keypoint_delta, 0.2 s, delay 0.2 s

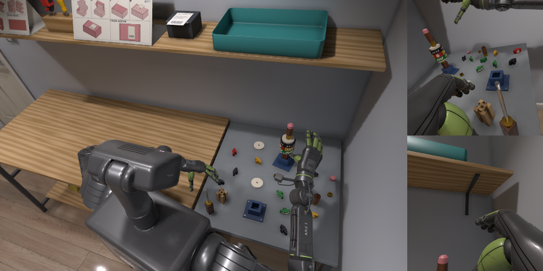R 294 817 700, 0 30 95, 54 -80 25, 96, tips 15 -12 123, 21 106 124, 4 106 125, -13 107 122, -28 104 102. L -105 974 645, 25 92 -29, -96 18 -22, 96, tips 15 12 123, 21 -106 124, 4 -106 125, -13 -107 122, -28 -104 102. Base. Camera 1889, -8 72 69, 99 11 0

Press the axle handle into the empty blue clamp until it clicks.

R437577477543566430519579488t500500500 L500500500t500500500 B500500500
